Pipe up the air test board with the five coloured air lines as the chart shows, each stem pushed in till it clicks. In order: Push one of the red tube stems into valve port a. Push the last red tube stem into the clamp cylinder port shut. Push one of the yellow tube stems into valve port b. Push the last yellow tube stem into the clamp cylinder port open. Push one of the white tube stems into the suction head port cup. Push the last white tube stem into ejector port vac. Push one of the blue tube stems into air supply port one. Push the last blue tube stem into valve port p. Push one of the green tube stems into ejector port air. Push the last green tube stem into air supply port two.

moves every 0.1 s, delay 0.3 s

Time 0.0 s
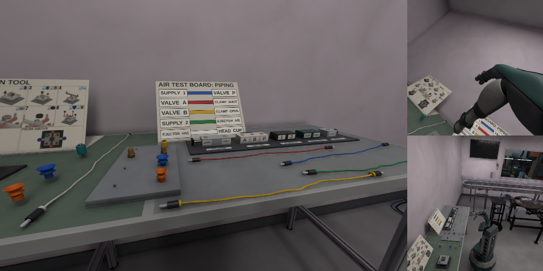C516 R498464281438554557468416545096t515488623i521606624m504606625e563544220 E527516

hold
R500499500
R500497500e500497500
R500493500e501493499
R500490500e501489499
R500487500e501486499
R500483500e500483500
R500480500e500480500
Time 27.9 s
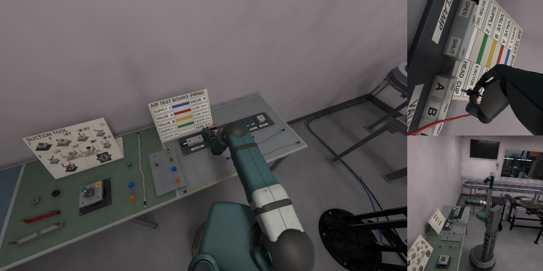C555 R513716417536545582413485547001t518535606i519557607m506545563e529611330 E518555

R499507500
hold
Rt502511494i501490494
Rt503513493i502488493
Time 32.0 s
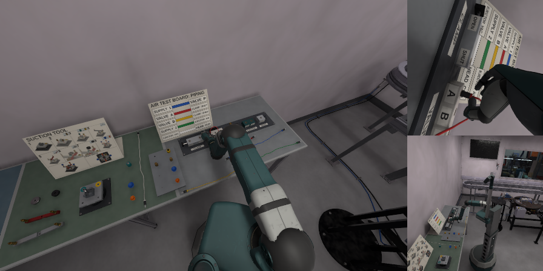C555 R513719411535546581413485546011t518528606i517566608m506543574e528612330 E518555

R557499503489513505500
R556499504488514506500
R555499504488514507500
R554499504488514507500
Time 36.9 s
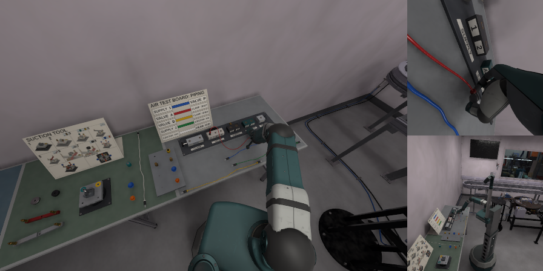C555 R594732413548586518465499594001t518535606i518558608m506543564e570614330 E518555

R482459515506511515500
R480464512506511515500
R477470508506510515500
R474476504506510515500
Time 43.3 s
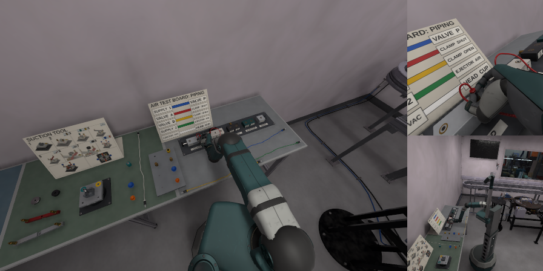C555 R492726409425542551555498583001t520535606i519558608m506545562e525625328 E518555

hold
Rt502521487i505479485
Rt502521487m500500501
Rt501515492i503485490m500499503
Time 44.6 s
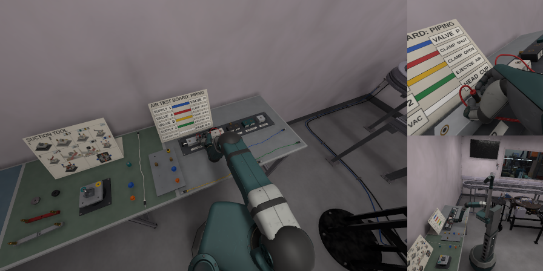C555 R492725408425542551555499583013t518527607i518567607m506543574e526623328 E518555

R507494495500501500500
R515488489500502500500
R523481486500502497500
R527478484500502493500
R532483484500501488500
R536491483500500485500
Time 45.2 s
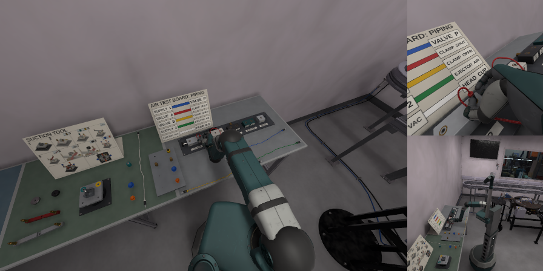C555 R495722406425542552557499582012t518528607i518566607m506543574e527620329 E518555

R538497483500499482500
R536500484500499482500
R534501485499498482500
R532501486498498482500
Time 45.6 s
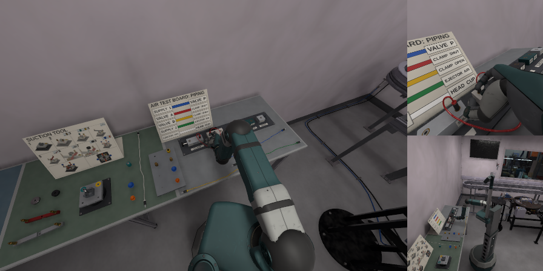C555 R509716399434553553557490582012t518528607i518566607m506543574e533607331 E518555

R530500487498497481500
R529501487497497481500
R527501489497496482500
R525502489497496483500
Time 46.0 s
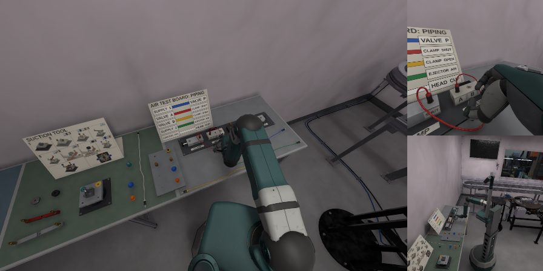C555 R524717393449569551551477583012t518528607i518566607m506543574e540602331 E518555

R525501489496495483500
R525501490496495482500
R525501490496494482500
R524502490495494483500
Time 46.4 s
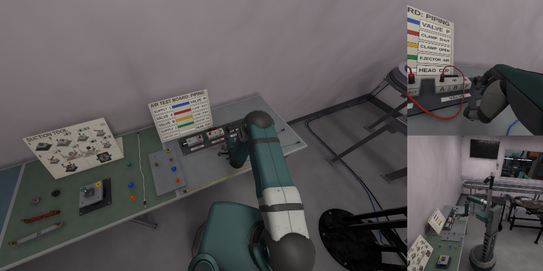C555 R536718387467583545538468587012t518528607i518566607m506543574e546597331 E518555

R524502490495494484500
R524501490495494484500
R526502489495493483500
R527502489494493483500
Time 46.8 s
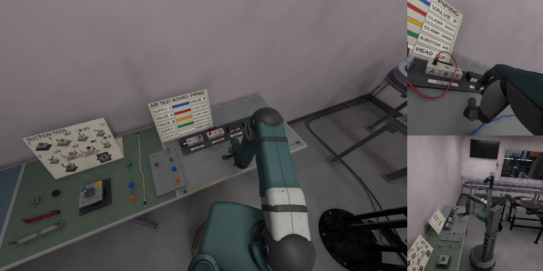C555 R547719383486592538522466591012t518528607i518566607m506543574e551593330 E518555

R528503488494493484500
R529502488494494484500
R531503487493494484500
R533503486493494484500
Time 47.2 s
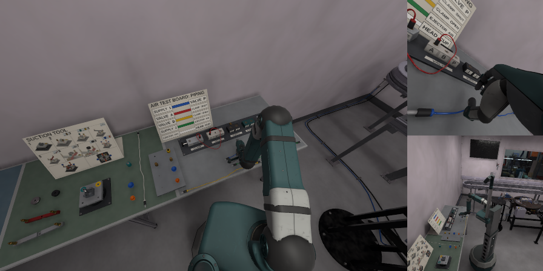C555 R558720378505595530505470595012t518528607i518566607m506543574e557590329 E518555

R536504485492494484500
R538505484492494485500
R540506484491494485500
R539508484491494486500
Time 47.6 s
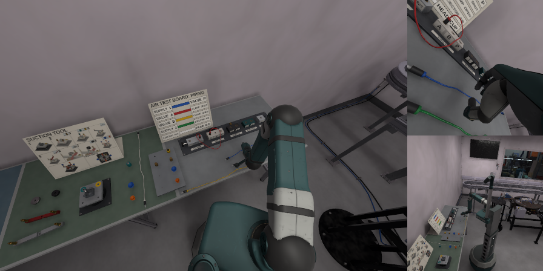C555 R571721372525594522490480597012t518528607i518566607m506543574e564588327 E518555

R533511486493496489500
R526512489495497492500
R515508493
R506503498
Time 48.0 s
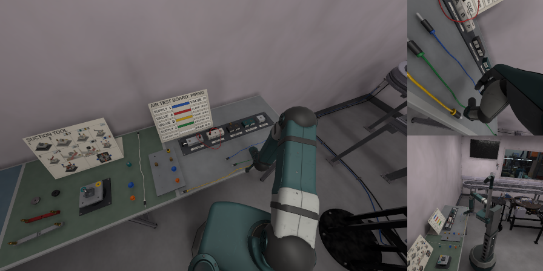C555 R588724365543589514478495598012t518528607i518566607m506543574e573588325 E518555

hold
R501500500499500500500
hold
R500500500500500500500
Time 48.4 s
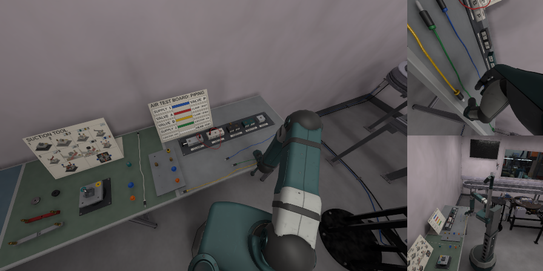C555 R594727362549587511476501597012t518528607i518566607m506543574e578591325 E518555

hold
hold
R500509500
R500518500
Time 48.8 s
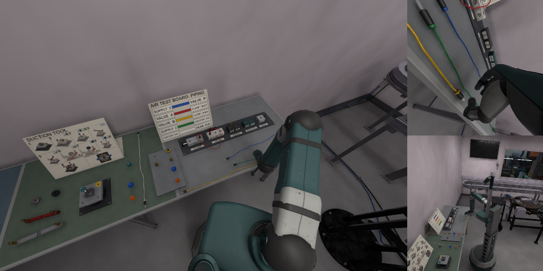C555 R595727362549587511476502597012t518528607i518566607m506543574e578591325 E518555

R500522500
R500521500
R500517500
R500513500
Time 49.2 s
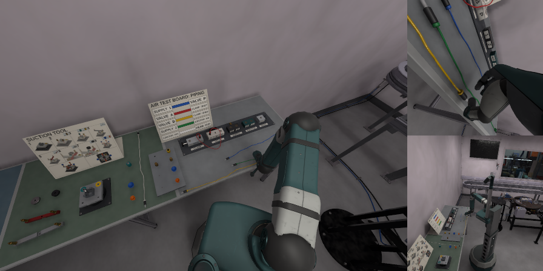C555 R595731362549587511476502597012t518528607i518566607m506543574e578595325 E518555

R500507500
hold
Ri500500502
hold
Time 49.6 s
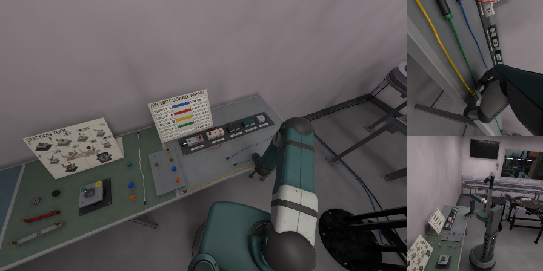C555 R595738362549586511476501597012t518528607i518566606m506543574e579602327 E518555

Rt500504500i500497502
Rt500505500i500497502
Ri500496501
Rt500503500i500496501
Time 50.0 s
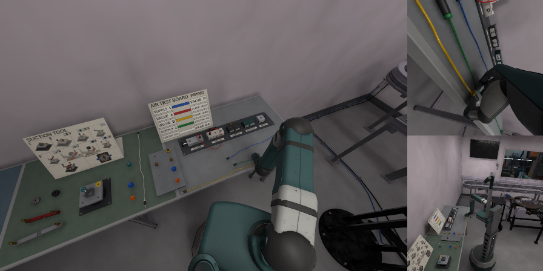C555 R595738363549587512476501597011t518528607i518565606m506543574e578602327 E518555

Ri501495501
Rt500502500
Rt500497500i500495500
Ri500495500
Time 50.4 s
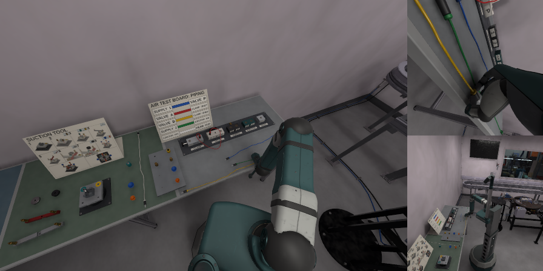C555 R595738363549587512476501597005t517533606i518562607m507543574e578602327 E518555

Rt501506497i501493497m500500499
Rt502516492i503487492m500500497
Rt503522487i504482488
Rm500500497
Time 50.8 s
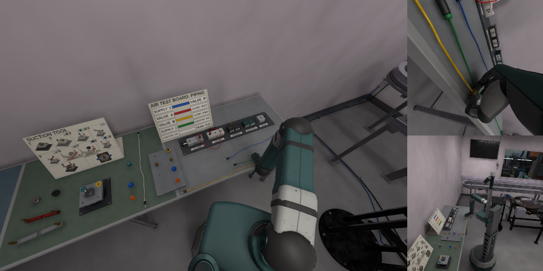C555 R595738363549587511476501597005t517531606i518559607m507543574e578602327 E518555

Rt502520488m500500497
Rt502520488m500500497
Ri504481488m500500497
hold
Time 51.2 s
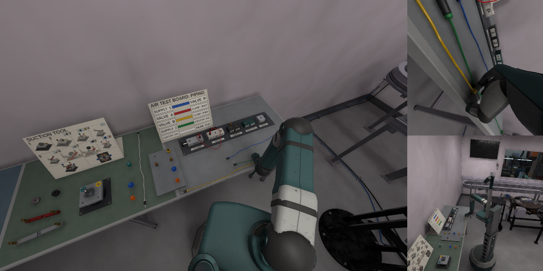C555 R595738363549587511476501597001t518535606i518558607m507543571e578602327 E518555

Rt502520487m500500497
hold
Ri504480487m500500497
hold
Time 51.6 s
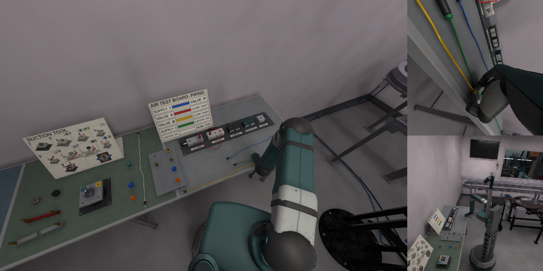C555 R595738362549587511476501597001t518535606i518559607m507544567e578602327 E518555

hold
Rm500501499
hold
hold
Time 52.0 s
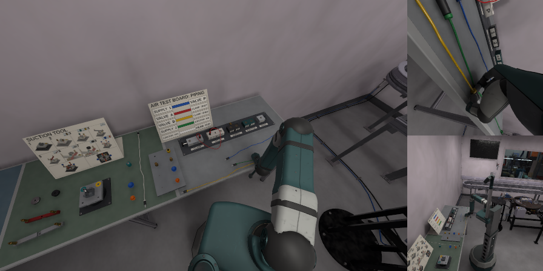C555 R595738363549587511476501597001t518535606i519559607m507544564e578602327 E518555

hold
hold
hold
hold
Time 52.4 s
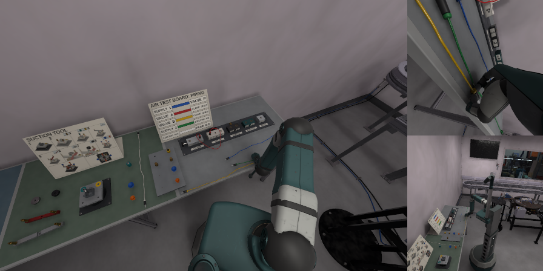C555 R595738363549587511476501597001t518535606i519559607m507544563e578602327 E518555

hold
hold
R499494499500500501500
R497482501501501502500
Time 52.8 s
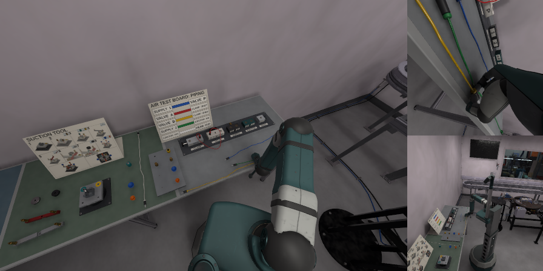C555 R595738363549587511476501597001t518535606i519559607m507544563e578602327 E518555

R492471507503504505500t502519488i504481488m500501499
R486466510505506509500t502516491i503484491
R481466513507508511500t501512494i502488494m500501498
R478469514508509513500t500511494i502489494m500500499
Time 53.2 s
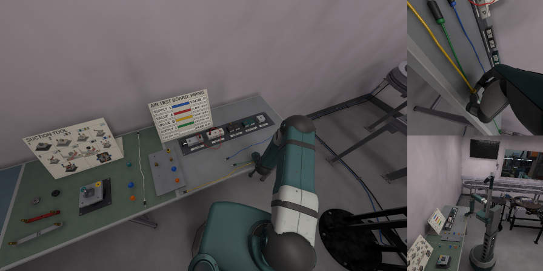C555 R593733363547587511477499597001t518535606i519558608m507545563e578598326 E518555

R475473512508509515500
R473477509508509515500t501510494i502490494m500500501
R470480505508508515500t502512493i503488492
R468484502508508516500t502514492i503486491
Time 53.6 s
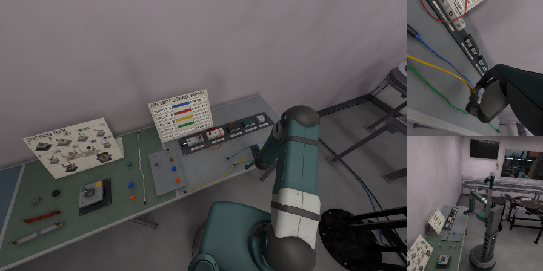C555 R585719368533593516490486599002t518535606i518558608m507546561e573586325 E518555

R465489497507507516500t502516491i502484490
R464492495507506517500t502517490i500483488
R463495495507506517500t504519488i503480486
R465497497506506517500t504521487i504480485
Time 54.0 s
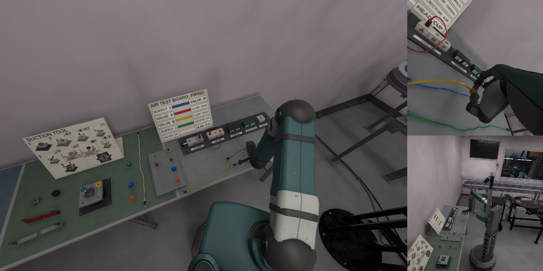C555 R572712370514596524507475597001t517536606i521558608m507546562e566580324 E518555

R468498502505506517500
R472499508505506517500
R476501515505507517500
R480503521505507517500
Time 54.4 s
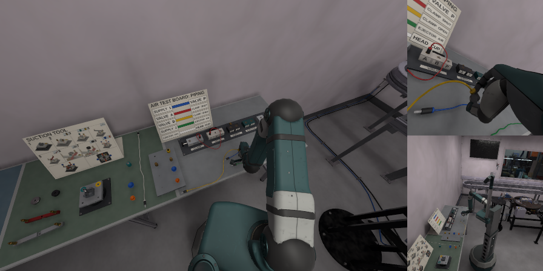C555 R556709369493594533522470593001t518536606i519558608m507546562e558580326 E518555

R485503527504508517500
R488504531504508517500
R491504534504508517500
R492505535504508517500
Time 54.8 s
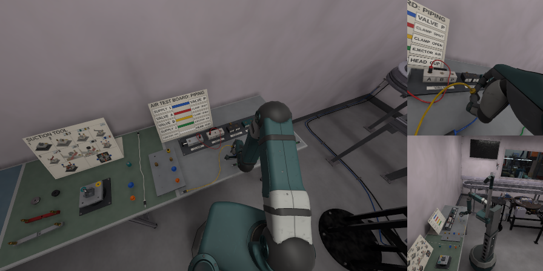C555 R546710377474588541539471587001t518536606i519558608m507546562e552584327 E518555

R492505536504508517500
R492505536504507517500
R492505535503507517500
R493506535503507517500
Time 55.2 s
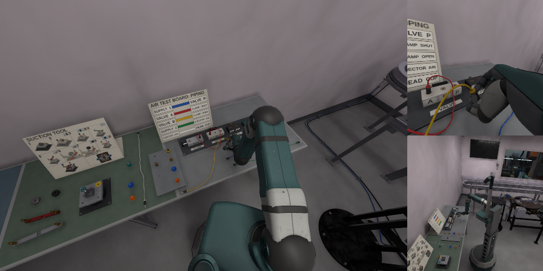C555 R541711392459576549555478580001t518536606i519558608m507546562e550591330 E518555

R493506534503507517500
R494507533503506516500
R495510527503505513500
R497512520502504510500
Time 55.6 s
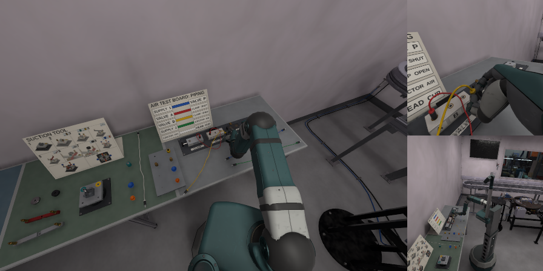C555 R537713407447562558568490573001t518536606i519558608m507546562e548600331 E518555

R499509510
R501503503
Rt503519488i504481487
Rt503515491i503484490m500500499
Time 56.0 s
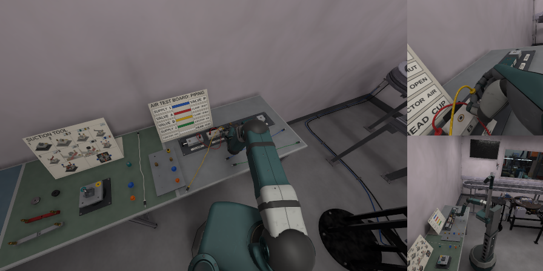C555 R534717418441550563573500568001t518536606i519558608m507546562e547610332 E518555

Rt502511494i502488493
Rt502509495i502490494
R495500501501500501500
R486500502503499503500m500500501
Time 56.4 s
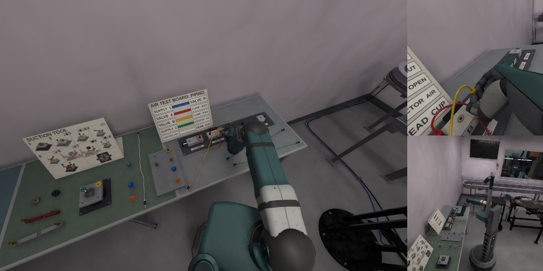C555 R535717418441550563573500568001t518535606i518558608m507546562e547612332 E518555

R480501503505498504500
R478502502505498505500
R480502502504498505500
R485502501503499503500
